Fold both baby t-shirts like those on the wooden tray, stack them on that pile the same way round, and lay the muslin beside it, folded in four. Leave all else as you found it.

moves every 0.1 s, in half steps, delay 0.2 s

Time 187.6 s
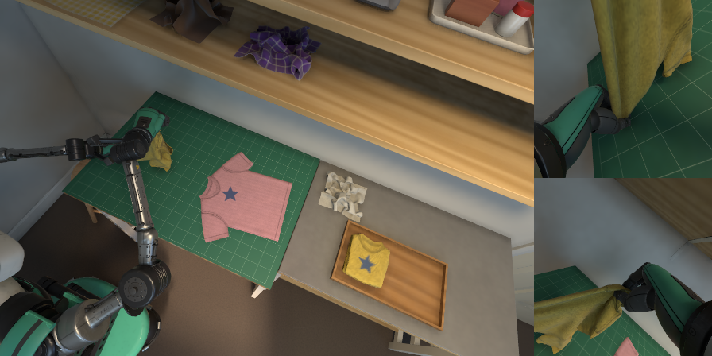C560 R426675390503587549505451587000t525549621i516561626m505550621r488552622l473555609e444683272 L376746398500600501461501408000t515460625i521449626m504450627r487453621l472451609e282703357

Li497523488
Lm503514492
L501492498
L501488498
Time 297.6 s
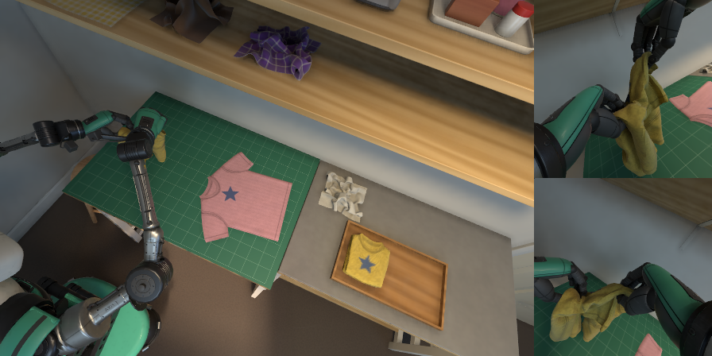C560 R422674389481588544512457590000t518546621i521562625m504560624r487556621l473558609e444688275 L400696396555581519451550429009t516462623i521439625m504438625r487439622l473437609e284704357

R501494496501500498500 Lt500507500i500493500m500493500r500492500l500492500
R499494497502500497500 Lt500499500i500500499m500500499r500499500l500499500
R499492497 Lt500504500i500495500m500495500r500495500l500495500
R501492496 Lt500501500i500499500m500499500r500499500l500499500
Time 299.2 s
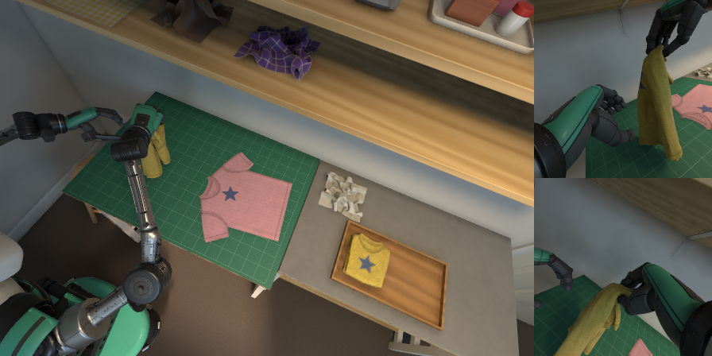C560 R423668387487587548509453588000t518546621i521562625m504560624r487556622l473558609e444686274 L389692393558581507450542424046t515483625i521423626m504423625r487422622l473420609e276704357

R501480498503500495500 L469508515477502492500
R501482498503500495500 L470516516477502492500
R501484498503500495500 L475524517478502490500
R500484500503498495500 L477528516479500489500
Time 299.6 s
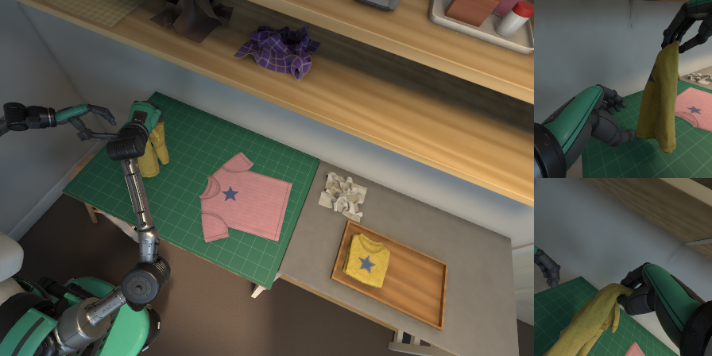C560 R423664387490586550508450586000t518546621i521562625m504560624r487556622l473558609e443685274 L382692395563578492451532419046t515483625i521423626m504423625r487422622l473420609e271706356

R500484500503498495500 L483534515479500489500
R499486497504500498500 L486534515480500490500
R502488497504500498500 L491534513484498492500
R501490498 L495530511487498494500
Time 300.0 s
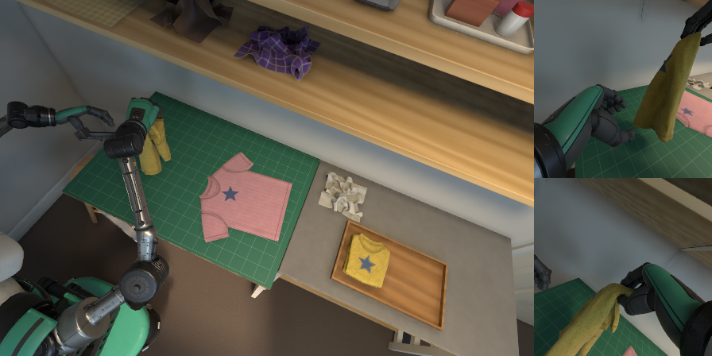C560 R423661387493585552505448585000t518546621i521562625m504560624r487556622l473558609e442684275 L378699398568570480452523415046t515483625i521423626m504423625r487422622l473420609e266712356

R501494498501500498500 L498516506491498496500
L498504503497500498500
hold
hold
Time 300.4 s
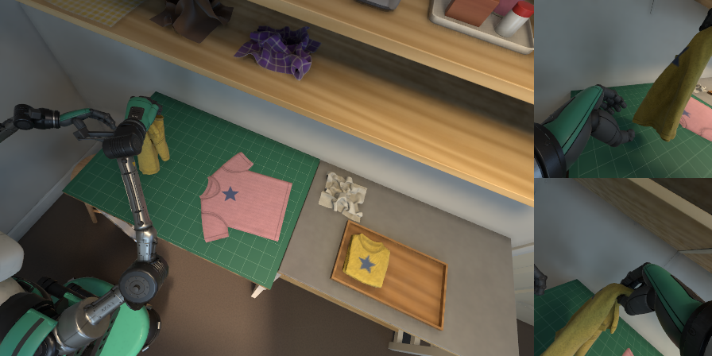C560 R424660387494584553504447585000t518546621i521562625m504560624r487556622l473558609e442684275 L377704400571566475454517413046t515483625i521423626m504423625r487422622l473420609e265717356

hold
hold
hold
R498498499
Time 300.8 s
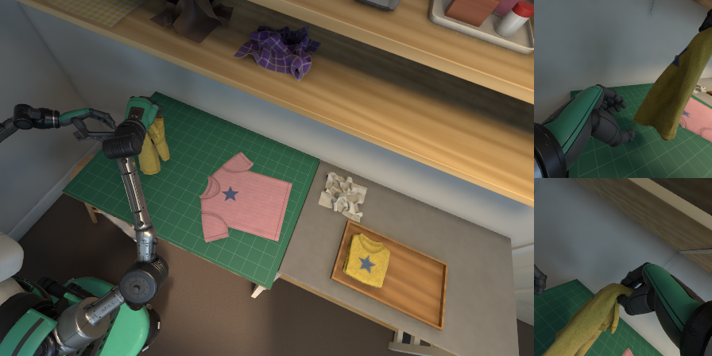C560 R424660387494584553504447585000t518546621i521562625m504560624r487556622l473558609e442684275 L377704400571566475454518413046t515483625i521423626m504423625r487422622l473420609e265717355

hold
hold
hold
hold
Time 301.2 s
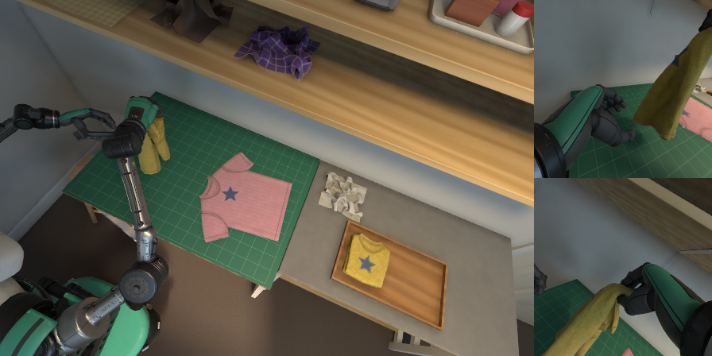C560 R424660387494584553504447585000t518546621i521562625m504560624r487556622l473558609e442684275 L377704400571566475454518413046t515483625i521423626m504423625r487422622l473420609e265717355

hold
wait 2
R499500502500506500500 L497504493498494499500t500501500i500499500m500499500r500499500l500499500
R499500502500510500500 L495508485497490498500t500502500i500498500m500498500l500498500
R496500502500514500500 L493510481494486498500t500503500i500497500m500497500r500498500l500497500
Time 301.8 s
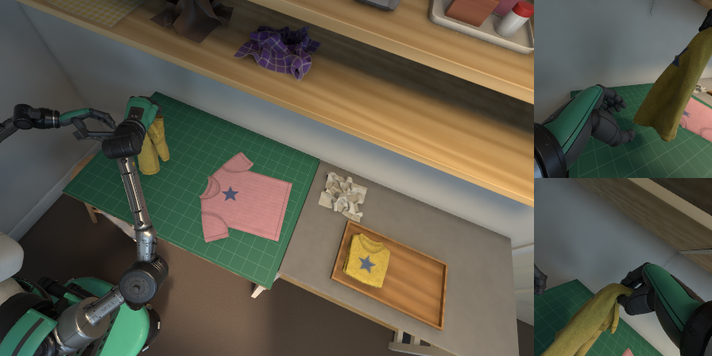C560 R424660387494584553504447585000t518546621i521562625m504560624r487556622l473558609e442684275 L377704400571566475454518413046t515483625i521423626m504423625r487422622l473420609e265717355

R493500503500516500500e493484496 L494510480495484497500t500502500i500499500m500498500l500499500e474496493
R495500504500518500500 L495512478493482496500t500503500i500497500m500497500r500497500l500497500
R495498504501518498500 L495514478493480496500i500498500m500498500l500498500
R495500504501520498500 L499516480493478496500t500503500i500497500m500497500r500497500l500497500
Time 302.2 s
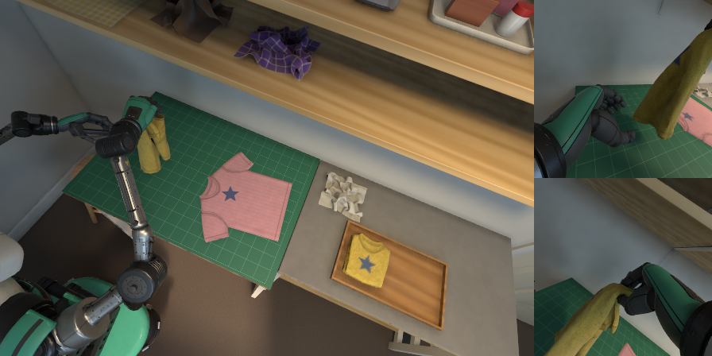C560 R423660388499585553512447584000t518546621i521562625m504560624r487556622l473558609e441682274 L376705397575564480463516408051t515486625i521421626m504420626r487420622l473418609e260717354

R494502506500522500500 L500516481493476496500
R496500507500524500500 L503516481493476493500t500503500i500497500m500497500r500497500l500498500
R496500507500524500500 L505516482493476493500l500498500
R494502506500524500500 L508518484493474493500t501504500i500496500m500497500r500496500l501499501
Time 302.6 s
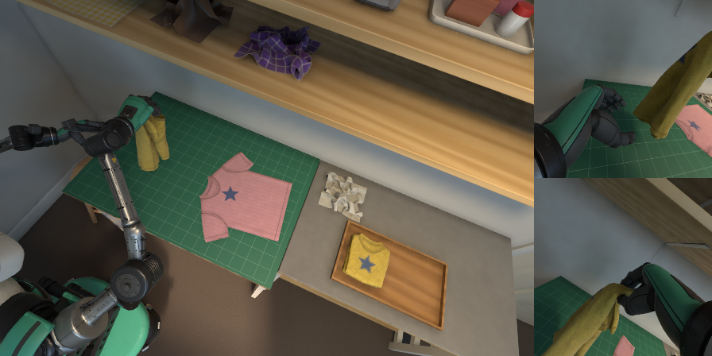C560 R423661389507584553524447581000t517546621i521562625m504560624r487556622l473558609e439679275 L376708393579560490479512403056t514488625i521418626m504417625r487417622l472415609e257718353

R493502507501526498500 L511516486494474491500
R496500507501526498500 L515516488494474491500l500499500
R496500507500524500500 L517516489494474491500t500501500
R493502507500522500500 L522514493495474492500l499498499
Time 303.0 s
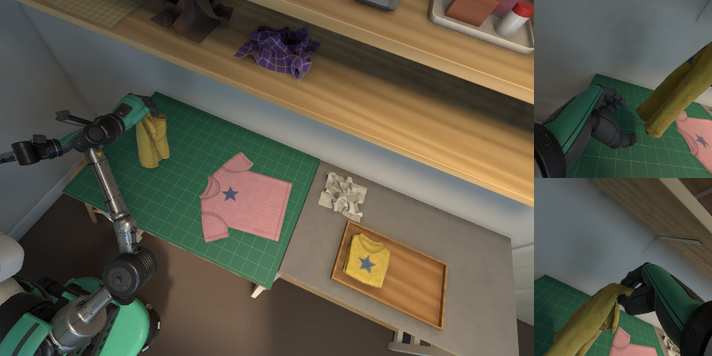C560 R422661390516584551539447575000t517546621i521562625m504561625r487556622l473558609e435676278 L377712390584555503498508400063t515492625i521414626m504414625r487413622l473412610e258720353

R493502507500522500500e470482516 L527514496497474491500l499496499
R496502507498522499500 L531512496498476492500
R497500505500522500500 L531510496498478492500
R497502505500518500500 L532510499497480493500l500499500e549502508
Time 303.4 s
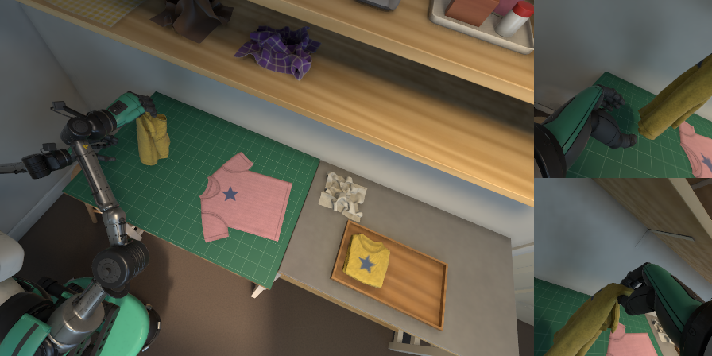C560 R421662392524584548551447568000t517546620i521562625m503561625r487556622l473558609e429673282 L382715389585549517517504402065t515493625i521413626m504414625r487413622l473413610e266723355

R497502505501516498500 L531510501497482493500
R497500505499514497500 L528506501499484494500l500501500
R496500502500512500500 L523506501501488496500
R497498501500508500500 L514504500501492496500
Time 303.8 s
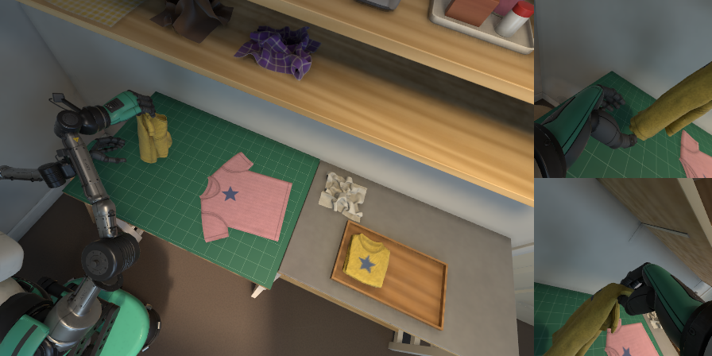C560 R421662393531584544560447560000t516546620i521562625m503561625r487557622l473558609e424671285 L388717390585545529532501405065t515493625i521413626m504414625r487413622l472410609e276724357

R498498499 L506502499
R498498499 L500498500500500500500
hold
hold
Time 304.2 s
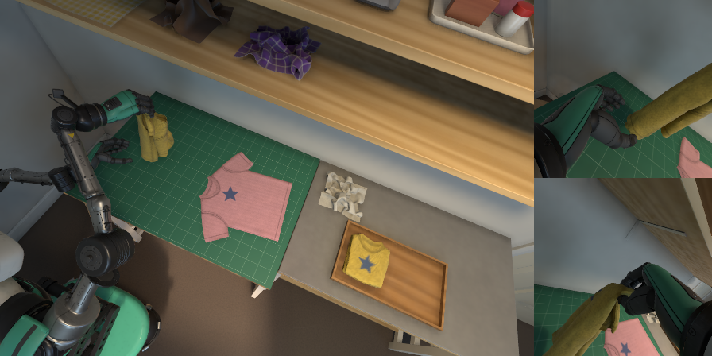C560 R421662393534584542563447556000t516546620i521562625m503561625r487557622l473558609e421670287 L392718390584542534538500407065t515493625i521413626m504414625r487413622l472411609e281725357

hold
hold
hold
hold
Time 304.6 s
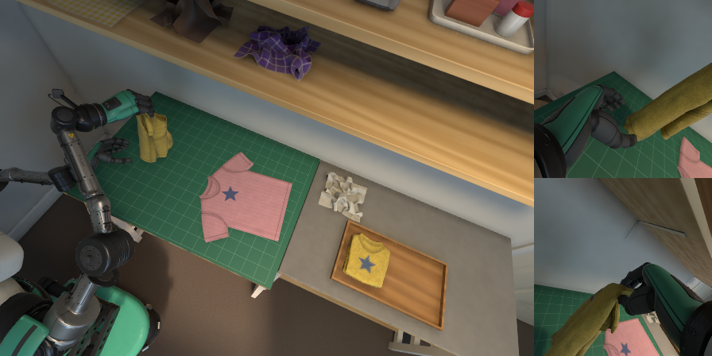C560 R421662393534584542563447557000t516546620i521562625m503561625r487557622l473558609e421670287 L391717390584543534537500407065t515493625i521413626m504414625r487413622l472411609e281725357

hold
hold
hold
hold
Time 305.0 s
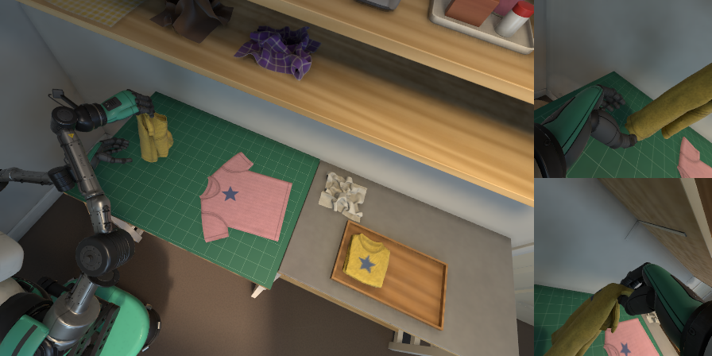C560 R421662393534584542563447557000t516546620i521562625m503561625r487557622l473558609e421670287 L391717390584543534537500407065t515493625i521413626m504414625r487413622l472411609e281725357

L511506502
L523512508
L533516512
L536518514
L540520516e534500498
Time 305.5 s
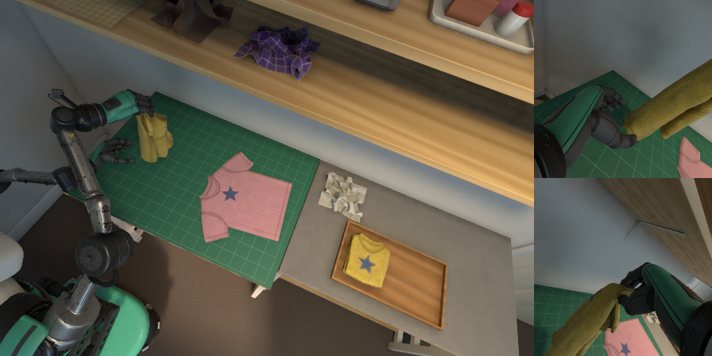C560 R420662393534584542563447557000t516546620i521562625m503561625r487557622l473558609e421670287 L395719391584543534537500407065t515493625i521413626m504414625r487413622l472411609e283725357

L541520517
L541520517
L540520516
L533516515
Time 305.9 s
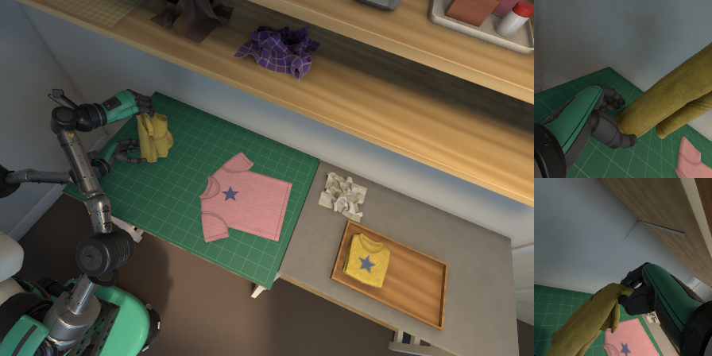C560 R421662393534584542563447557000t516546620i521562625m503561625r487557622l473558609e421670287 L403724395584543534537500407065t515493625i521413626m504414625r487413622l472411609e290726357

L525512509
L514506504
hold
hold
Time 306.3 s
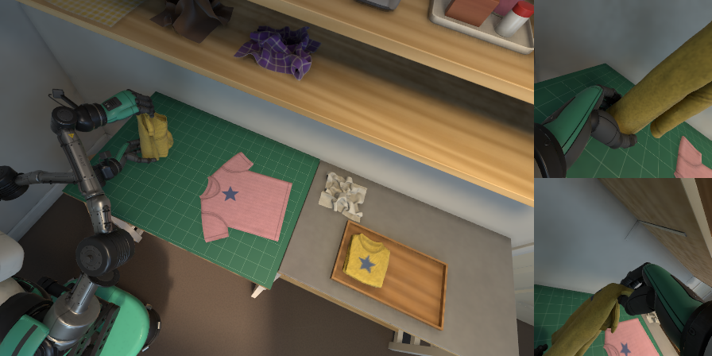C560 R421662393534584542563447557000t516546620i521562625m503561625r487557622l473558609e421670287 L410727398584543534537500407065t515493625i521413626m504414625r487413622l472411609e297727356

Lt500498500i500502500m500503500r500503500l500504500
Li500501500m500501500r500506500l500506500
Lt500490500i500505500m500503500r500503500l500503500
Lt500497500i500503500
Lt500493500i500504500m500504500r500504500l500503500
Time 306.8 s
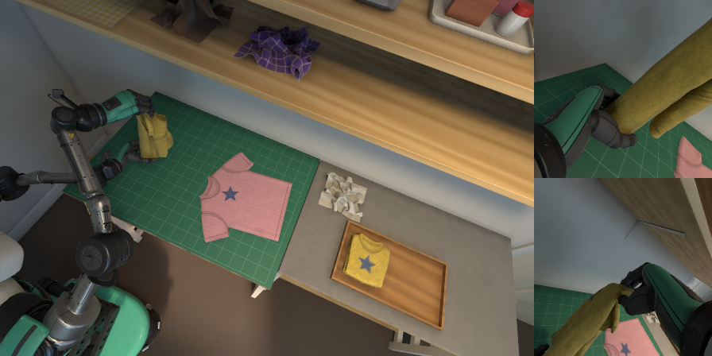C560 R421662393534584542563447557000t516546620i521562625m503561625r487557622l473558609e421670287 L410727398584543534537500407062t515492625i521415626m504416625r487416622l472415609e297727355

Lt500502500i500500499m500501500r501500500l500499500
Lt500499500i500502500m500503500r500502500l500502500
Lt500498500i500502500m500501500r500505500l500505500
Lt500490499i500505500m500503499
Lt500498500i500501500m500501500r500503500l500502500
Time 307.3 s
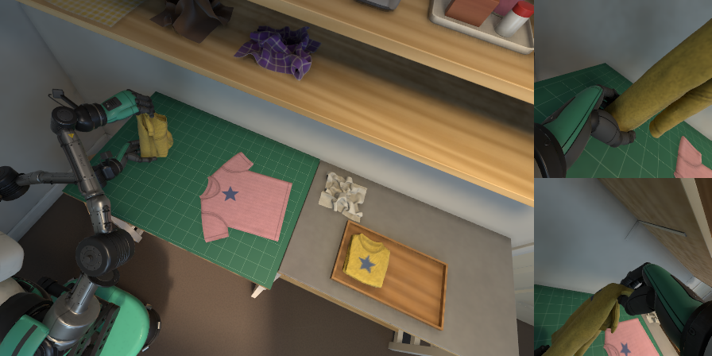C560 R421662393534584542563447557000t516546620i521562625m503561625r487557622l473558609e421670287 L410727398584543534537500407054t515487625i521418625m504419626r488418622l472416609e297727355

Lt500499500i500502500m500503500r500501500l500501500
Lt500499500i500501500m500501500r500503500l500503500
Lt500492499i500505500m500502500
Lt500497500m500504500r500503500l500503500
Li500505500m500505500
